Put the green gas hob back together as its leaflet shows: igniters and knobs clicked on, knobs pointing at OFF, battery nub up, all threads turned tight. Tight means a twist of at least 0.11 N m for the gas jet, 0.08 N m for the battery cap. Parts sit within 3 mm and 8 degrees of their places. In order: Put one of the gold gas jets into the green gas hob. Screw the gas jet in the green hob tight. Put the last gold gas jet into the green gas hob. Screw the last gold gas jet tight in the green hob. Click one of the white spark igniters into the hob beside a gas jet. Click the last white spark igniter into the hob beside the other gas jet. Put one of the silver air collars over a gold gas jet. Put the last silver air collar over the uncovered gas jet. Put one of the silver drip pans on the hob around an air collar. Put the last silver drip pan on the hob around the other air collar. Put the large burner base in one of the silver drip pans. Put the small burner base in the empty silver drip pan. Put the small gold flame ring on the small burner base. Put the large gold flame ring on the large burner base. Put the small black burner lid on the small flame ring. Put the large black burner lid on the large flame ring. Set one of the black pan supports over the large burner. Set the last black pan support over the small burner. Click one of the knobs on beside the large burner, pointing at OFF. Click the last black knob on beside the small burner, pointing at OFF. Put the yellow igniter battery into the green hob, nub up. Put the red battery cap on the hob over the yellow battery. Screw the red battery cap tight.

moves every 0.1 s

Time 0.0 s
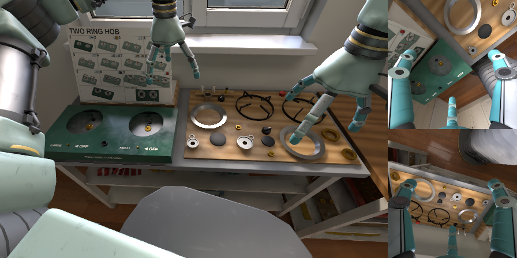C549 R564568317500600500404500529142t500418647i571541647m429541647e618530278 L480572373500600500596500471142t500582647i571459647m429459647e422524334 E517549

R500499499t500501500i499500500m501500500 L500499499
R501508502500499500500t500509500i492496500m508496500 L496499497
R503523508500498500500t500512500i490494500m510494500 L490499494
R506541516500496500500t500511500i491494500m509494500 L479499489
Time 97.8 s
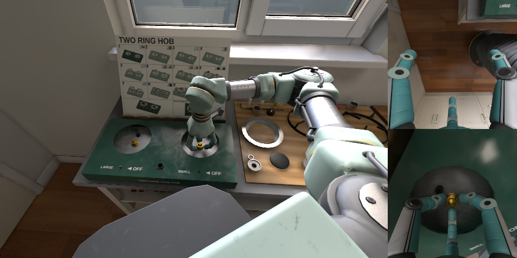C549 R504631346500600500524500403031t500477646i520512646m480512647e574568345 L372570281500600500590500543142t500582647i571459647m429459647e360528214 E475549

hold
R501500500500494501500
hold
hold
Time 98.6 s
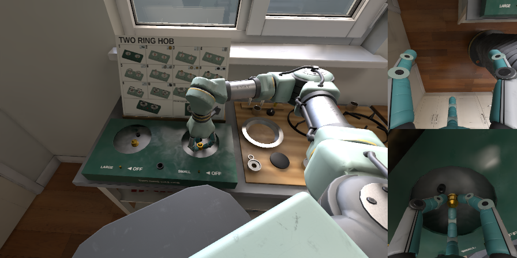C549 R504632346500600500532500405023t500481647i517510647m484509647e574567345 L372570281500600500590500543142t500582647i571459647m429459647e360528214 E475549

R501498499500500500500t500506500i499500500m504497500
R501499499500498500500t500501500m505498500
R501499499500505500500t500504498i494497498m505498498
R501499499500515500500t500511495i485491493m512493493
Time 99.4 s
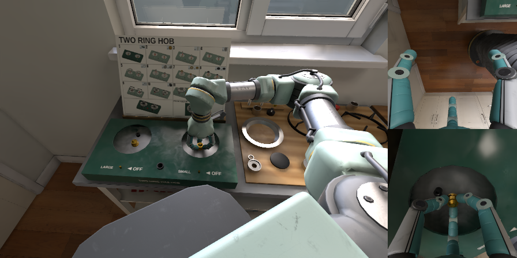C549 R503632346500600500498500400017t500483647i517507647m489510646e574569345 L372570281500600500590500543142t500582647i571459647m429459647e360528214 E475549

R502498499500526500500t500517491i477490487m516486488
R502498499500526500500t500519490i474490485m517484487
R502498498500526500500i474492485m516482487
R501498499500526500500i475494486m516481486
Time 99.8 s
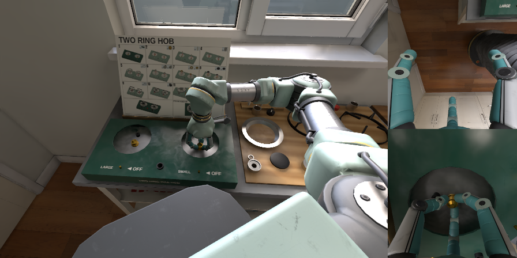C549 R504632346500600500467500406016t500483647i516504646m490512646e574572344 L372570281500600500590500543142t500582647i571459647m429459647e360528214 E475549

R500498499500526500500t500517491i477497489m514480488
R500499499500526500500t500519490i476497488m515477486
R500499499500526500500m514475486
R500499499500526500500i474500487m513474485
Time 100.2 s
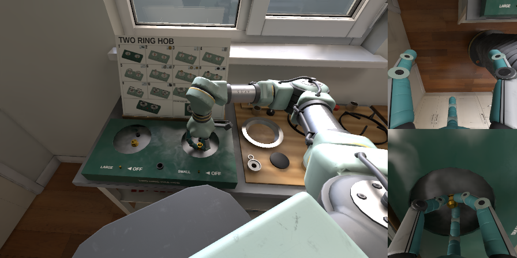C549 R504632346500600500439500421017t500483647i515501645m491514646e574574344 L372570281500600500590500543142t500582647i571459647m429459647e360528214 E475549

R500499499500526500500i474502487m511472485
R499499500500526500500t501519490i475504489m511470485
R499499501500526499500t501520489i477506490m512469484
R499499502501526499500
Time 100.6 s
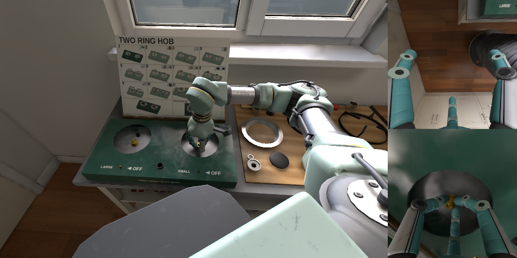C549 R504631345500600499417500444015t500482647i510507645m491514646e574577344 L372570282500600500590500543142t500582647i571459647m429459647e360528215 E475549

R499499502501526500500t501520489i482499491
R500499503501525500500
R501499500500518500500t501521489i490488493m512473486
Ri498487496m511474486
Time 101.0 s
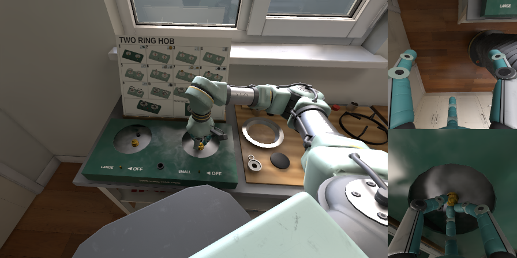C549 R504631347500600501405500468013t500483647i497513640m488495643e574579343 L372570281500600500590500543142t500582647i571459647m429459647e360528214 E475549

R503500496t500523488i503486499m515483487
Rt500519490i498484495m516506494
hold
Ri497485495m514505495
R501499496499498499500t500512493i502488498m509507498
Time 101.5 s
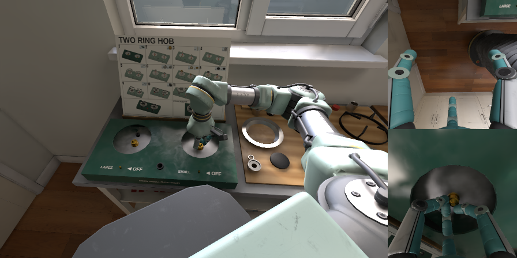C549 R504631347500600501405500469013t500484646i496514639m492490639e574579342 L372570281500600500590500543142t500582647i571459647m429459647e360528214 E475549

R501497496499495499500t500501498i512494504m498513504
R501495496499488500500t500493500i521499507m489518507
R500493495499481500500t500492501i524500508m486519508
R501495495499475500500t500492502i525500507m487517506
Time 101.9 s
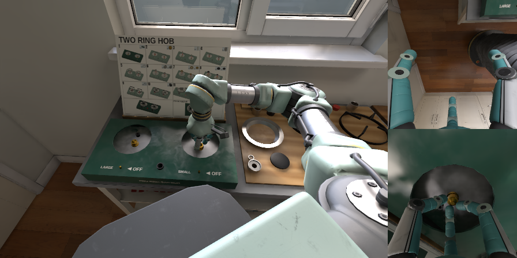C549 R504630346500600500409500458021t500479646i511513645m483505645e574578343 L372570281500600500590500543142t500582647i571459647m429459647e360528214 E475549

R501497498500472500500t500497501i513499503m494509502
R501500500500470500500i503498500m500503500
R501502500500470500500t500501499
R501504500500471500500i498499499
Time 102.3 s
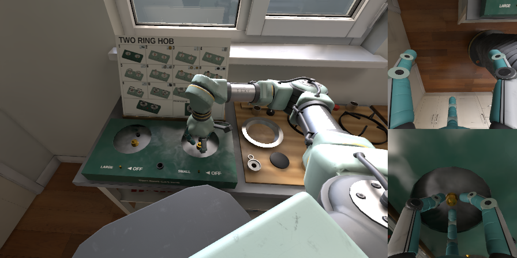C549 R504630346500600500430500429033t500476647i522512647m478513647e574575344 L372570282500600500590500543142t500582647i571459647m429459647e360528214 E475549

R501505499500473500500
R501504499500481500500i499500500
hold
hold
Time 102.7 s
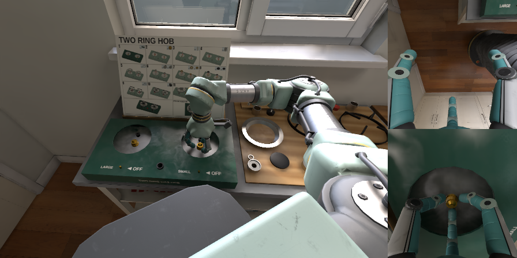C549 R504632346500600500450500413032t500476646i521512647m479512647e574574344 L372570281500600500590500543142t500582647i571459647m429459647e360528214 E475549

R501499500
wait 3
R501499499501501500500t500504501i496498500m505497500
R501499499501503500500
R501499499500503500500t500505500i495497500m505497500
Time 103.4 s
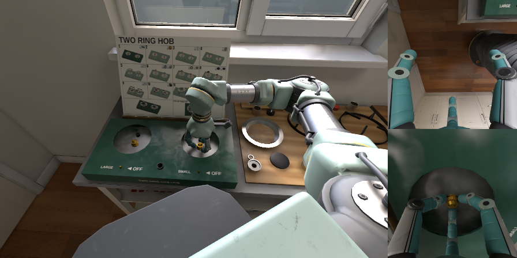C549 R504632346500600501449501414025t500479647i518510647m482510647e574574344 L372570281500600500590500543142t500582647i571459647m429459647e360528214 E475549

R500499499500504500500t500506500i495497500m505497500
R501499500500509500500t500502500i495497500m505497500
R501499500500514501500t500502499i499499499m502499499
R501499500500520501500t500509495i490495494m510494494
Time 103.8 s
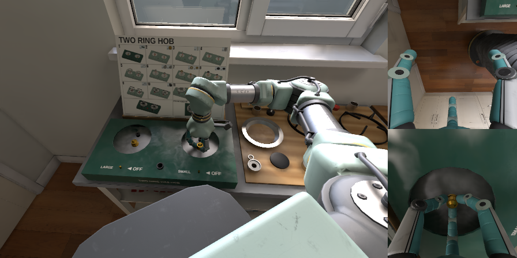C549 R504632346500600500441500419020t500481648i516508647m485509648e574575344 L372570281500600500590500543142t500582647i571459647m429459647e360528214 E475549

R501499500500523500500t500516492i482490489m518489488
R501499500500525500500t500519490i476488485m522485484
R501498499500525500500m521484485
R501498499500525500500i476490486m519482486
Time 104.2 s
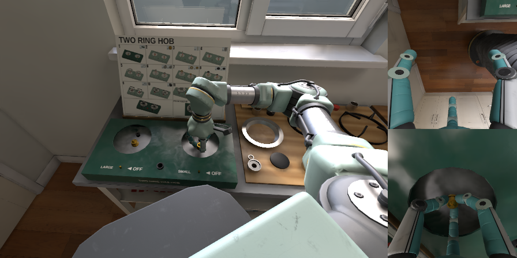C549 R504632346500600500420500440016t500484646i515505646m488512646e574577343 L372570281500600500590500543142t500582647i571459647m429459647e360528214 E475549

R501498499500525500500i476492486m518481486
R501498500500526500500i475494486m517479486
R501498500500526500500
R501498500500526500500i474497486m515476486
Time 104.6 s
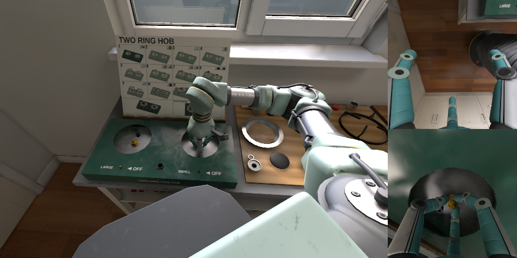C549 R504632346500600500405500468017t500484646i516502646m490514646e574580342 L372570281500600500590500543142t500582647i571459647m429459647e360528214 E475549

R501498499501524500500i473499486m514474485
R500498500501517500500
Ri474502487m514471484
Ri475504488m514470484
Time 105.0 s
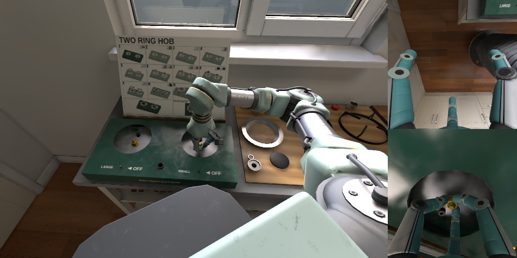C549 R504632346500600500401500490016t500484646i514501645m489515646e574582342 L372570282500600500590500543142t500582647i571459647m429459647e360528215 E475549

Rt501517491i475505489m513469484
R501498502
Rt501513494i481502492m513477488
Rt500505498i495497497m505493497
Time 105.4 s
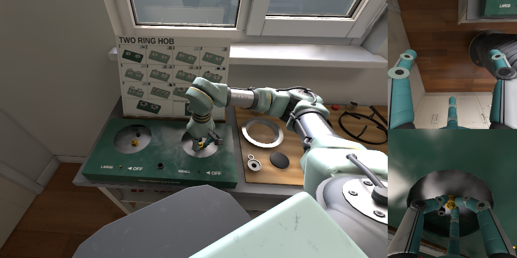C549 R504632346500600500401500490016t500483646i510508645m488513647e574582342 L372570282500600500590500543142t500582647i571459647m429459647e360528215 E475549

Rt500500499i503494500m500502500
R502497502t500499499i504495499m498502500
R503494502t500498499i503498499m497503500
R506480503t500497500i503498499m496502500
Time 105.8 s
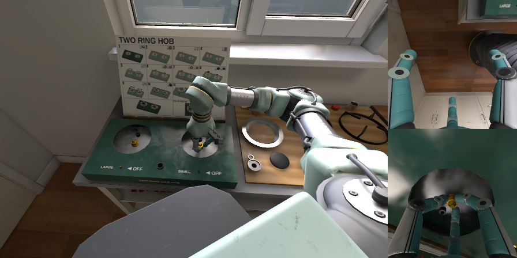C549 R504631346500600500400500490022t500481646i517505646m487516646e574581342 L372570282500600500590500543142t500582647i571459647m429459647e360528214 E475549

R514466505501500500500t500496500i504503499m494500500
R533461514503500500500t500497501i503505500m494497500
R554468524505500500500i502506501m496496500
R569480532507500500500m498497500
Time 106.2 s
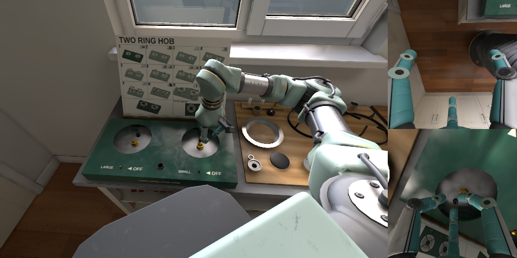C549 R514620351500600503400501491030t500477647i520509646m481514647e583572341 L372570281500600500590500543142t500582647i571459647m429459647e360528214 E475549

R575489535508500499500i500502501m499498500
R575495537509500499500m499499500
R572498540510500499500
R568499546510500499500
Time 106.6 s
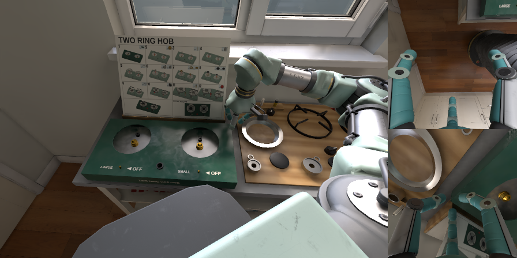C549 R540617365501599514400502491031t500477647i521511647m480512647e604566329 L372570282500600500590500543142t500582647i571459647m429459647e359528214 E475549

R564499551510500499500
R561499556509500499500
R557499558508500499500
R552499557507500499500
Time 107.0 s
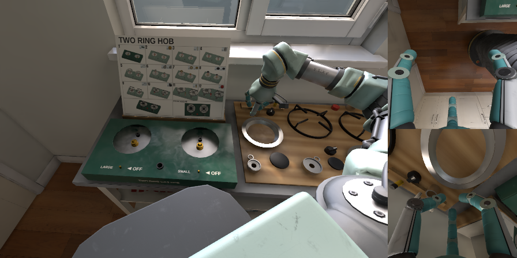C549 R562617385501597524400504491031t500477647i521511647m480512647e612563322 L372570282500600500590500543142t500582647i571459647m429459647e359528214 E475549

R546499553506500499500
R537499543
R527498533503500500500
R515498519
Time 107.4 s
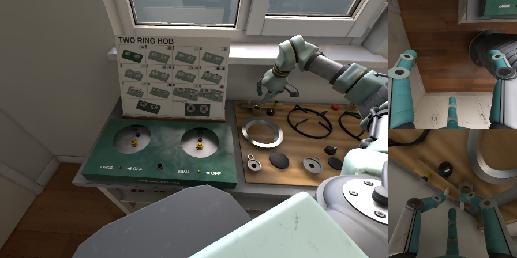C549 R577617402502596529401505491031t500477647i521511647m480512647e610564323 L372570282500600500590500543142t500582647i571459647m429459647e359528214 E475549

R506498508501500500500
hold
hold
hold
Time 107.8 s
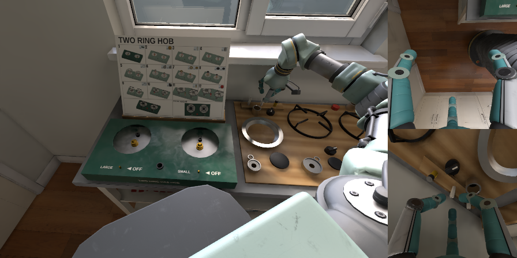C549 R579617404502596529401505491031t500477647i521511647m480512647e609564324 L372570282500600500590500543142t500582647i571459647m429459647e359528214 E475549

hold
R500499499
hold
R499499499
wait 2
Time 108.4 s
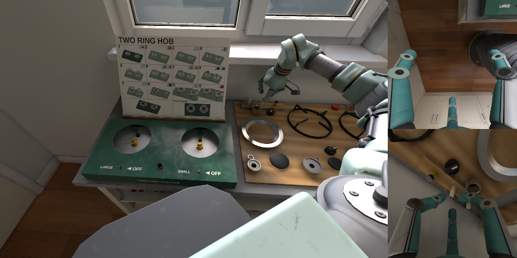C549 R578617404502596529401505491031t500477647i521511647m480512647e609564324 L372570282500600500590500543142t500582647i571459647m429459647e359528214 E475549

R500498499
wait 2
R501507504t500503499i497499499m503498499
R502514509t500508497i491495496m509495496e492504507
R501519508t500503499i496498499m503498499
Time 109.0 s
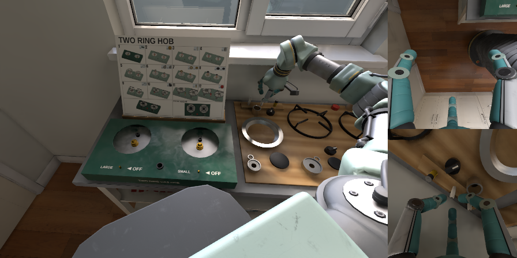C549 R578620406502596529401504491024t500480646i517510645m483510645e608565325 L372570282500600500590500543142t500582647i571459647m429459647e359528214 E475549

R501516504t500506498i492495497m508495497
R500514500t500496502i504502502m496502502
R500511498
R500506499
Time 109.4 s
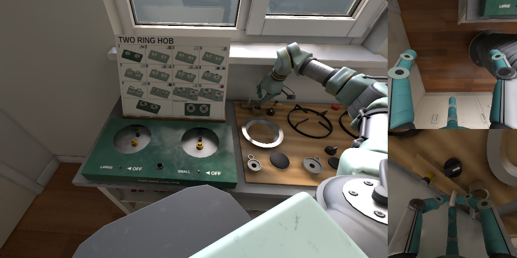C549 R579625407502596529401505491022t500480646i516509646m484509645e607566325 L372570282500600500590500543142t500582647i571459647m429459647e359528214 E475549

hold
hold
hold
Rt500505500i497499501m503498501
Ri496498501
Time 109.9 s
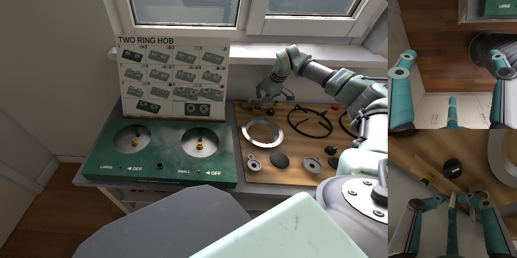C549 R579626407502596529401505491025t500479647i518510647m482510647e607567326 L372570282500600500590500543142t500582647i571459647m429459647e359528214 E475549

Rt500506500i495498500m504498500
Rt500506500i494497500m505497500
Rt500505500i495497500m505497500
Rt500506500i495497500m505497500
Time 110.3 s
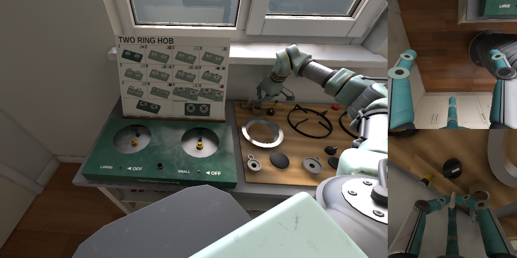C549 R579626407502596529401505491012t500487647i512507647m487507647e607567326 L372570282500600500590500543142t500582647i571459647m429459647e359528214 E475549

Rt500506499i494496499m506497499
Rt500504498i494496497m505497497
Rt500510494i485491491m514492491
Rt500517489i477487483m522487484
